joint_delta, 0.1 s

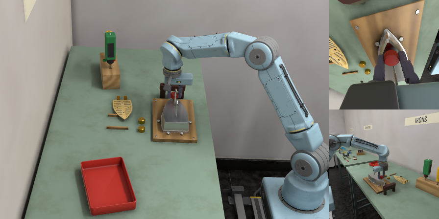R joints 43 34 17 77 -34 83 41, 539 -309 85, -1 -1 -100, -100 0 1, 29. Torso joints 374. Base. Camera 665 1386 1165, -5 -83 -56, -100 2 6

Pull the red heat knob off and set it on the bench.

R500500500498499501498471 B500500500
